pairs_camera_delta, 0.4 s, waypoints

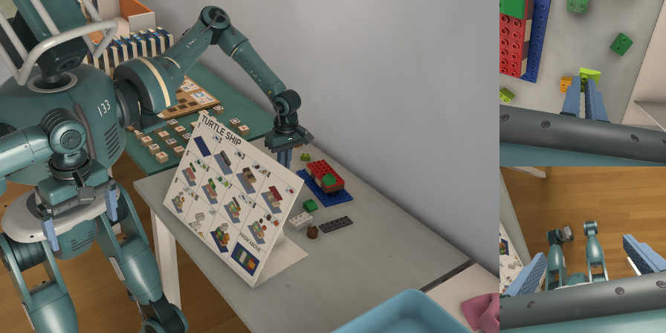R -306 113 1032, -1 82 57, -73 38 -57, 110. L 101 -2 1648, 0 82 57, -87 28 -41, 9. Base. Camera 1795, 1 -82 -57

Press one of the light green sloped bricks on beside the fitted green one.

R: position x=+0 y=+0 z=+0 | L: position x=+74 y=-35 z=-10 rotation rx=-0.2 ry=+3.0 rz=+2.2 grip=-9
